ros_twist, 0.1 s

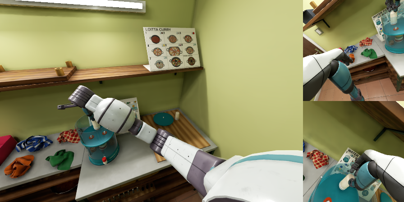R 795 -39 309, 10 -3 -99, 96 -24 11, 19, tips 22 38 154, 33 78 155, 9 77 155. L 551 373 286, 0 0 -100, -100 0 0, 119, tips 21 13 152, 30 -130 154, 6 -130 154. Base. Head -33 31. Camera 119 -48 761, 72 -47 -52, -55 -84 0

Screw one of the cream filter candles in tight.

right_twist: {linear: {x: 0.001, y: -0.005, z: 0.001}, angular: {x: -0.06, y: -0.04, z: 2.05}}
right_gripper: {position: 0.019}
right_thumb: {thumb_x: -0.012, thumb_y: -0.002, thumb_z: -0.006}
right_index: {index_x: 0.000, index_y: 0.000, index_z: 0.000}
right_middle: {middle_x: 0.000, middle_y: 0.013, middle_z: 0.001}
left_twist: {linear: {x: 0.000, y: 0.000, z: 0.000}, angular: {x: 0.00, y: 0.00, z: 0.00}}
left_gripper: {position: 0.119}
left_thumb: {thumb_x: 0.000, thumb_y: 0.000, thumb_z: 0.000}
left_index: {index_x: 0.000, index_y: 0.000, index_z: 0.000}
left_middle: {middle_x: 0.000, middle_y: 0.000, middle_z: 0.000}
cmd_vel: {linear: {x: 0.000, y: 0.000}, angular: {z: 0.00}}
head: {pan: 0.00, tilt: 0.00}
